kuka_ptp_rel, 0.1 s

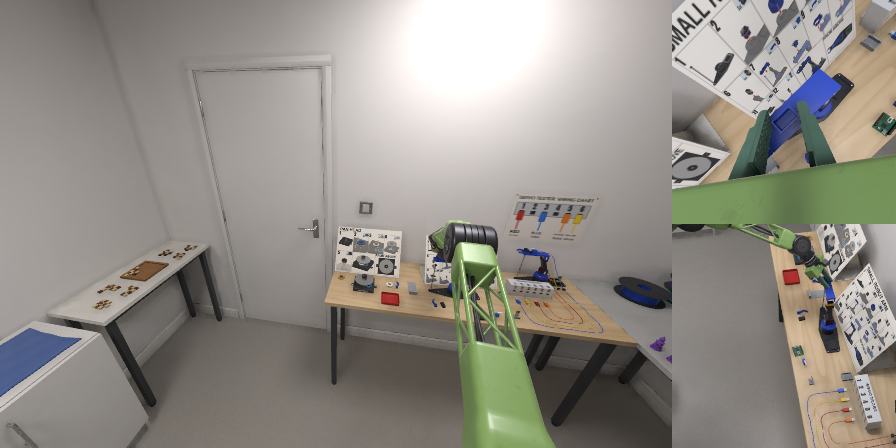R joints 5 68 53 140 -27 57, 1263 -184 233, 56 -34 -76, -52 -85 0, 34. Torso joints 816. Base. Camera 31 211 970, 89 16 -42, 18 -98 0

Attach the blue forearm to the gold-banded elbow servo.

PTP_REL {A1 -0.07, A2 0.22, A3 -0.25, A4 -0.37, A5 -0.35, A6 0.78}
GRIP(0.4)
